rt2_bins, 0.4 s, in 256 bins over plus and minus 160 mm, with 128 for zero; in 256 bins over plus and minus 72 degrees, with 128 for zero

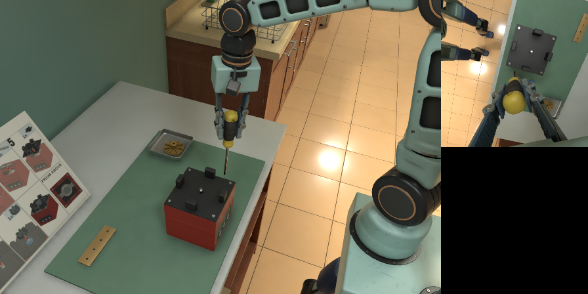R 428 -79 299, 1 2 -100, 85 52 2, 31. Base. Camera 223 575 855, 24 -70 -67, -93 -36 5

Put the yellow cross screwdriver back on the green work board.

0 164 46 82 155 121 79 255 128 128 128
